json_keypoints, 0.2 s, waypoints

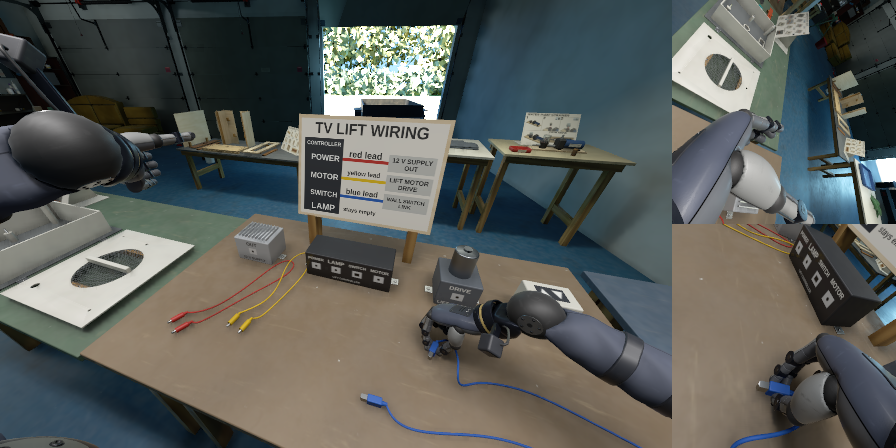R 485 -88 15, -13 9 -99, 57 82 0, 6, tips 14 35 124, 25 54 125, 10 58 124, -10 40 63, -21 39 57. L 452 470 416, 99 9 -11, 13 -91 40, 96, tips 15 12 123, 21 -106 124, 4 -106 125, -13 -107 122, -28 -104 102. Base. Head 19 32. Camera 135 28 525, 80 27 -53, 32 -95 0
{"right": {"points": [500.9, -99.6, 133.3, 477.7, -99.2, 14.8, 492.8, -77.7, 14.9], "thumb": [13.8, 34.7, 124.1], "index": [25.4, 54.1, 125.3], "middle": [10.2, 57.8, 124.2], "ring": [-9.7, 39.9, 63.0], "little": [-20.8, 39.0, 57.1]}, "left": {"points": [333.1, 458.4, 428.7, 459.4, 417.2, 439.2, 444.4, 522.5, 393.0], "thumb": [15.0, 12.0, 123.1], "index": [21.1, -105.6, 124.2], "middle": [4.0, -106.2, 125.3], "ring": [-12.6, -106.9, 121.5], "little": [-28.1, -104.4, 102.2]}, "base": [0.0, 0.0, 0.000], "head": [0.323, 0.559]}

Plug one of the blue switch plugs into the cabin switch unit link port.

{"right": {"points": [501.0, -99.5, 136.2, 479.6, -96.6, 17.7, 491.1, -80.2, 17.7], "thumb": [21.8, 80.7, 97.1], "index": [18.7, 31.5, 113.7], "middle": [5.2, 36.9, 112.4], "ring": [-9.7, 39.9, 60.0], "little": [-19.9, 39.0, 55.0]}, "left": {"points": [333.1, 458.6, 428.7, 459.4, 417.4, 439.2, 444.4, 522.7, 393.0]}, "base": [0.1, 0.0, 0.001]}
